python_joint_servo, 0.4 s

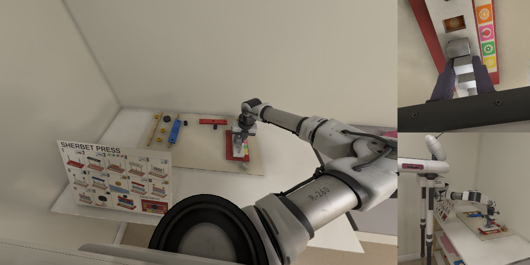R joints 67 103 -108 106 -82 68 34, 707 -148 876, 1 0 -100, 1 -100 0, 27. Torso joints 675. Base. Head 7 50. Camera 246 9 1462, 64 8 -77, 12 -99 0
arm.servo_j([1.175, 1.791, -1.893, 1.844, -1.438, 1.196, 0.596])
arm.gripper.move(0.027)
torso.move(0.675)
base.move(0.000, 0.000, 0.000)
head.move(0.122, 0.871)

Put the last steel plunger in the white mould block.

arm.servo_j([1.181, 1.801, -1.883, 1.850, -1.428, 1.201, 0.603])
arm.gripper.move(0.036)
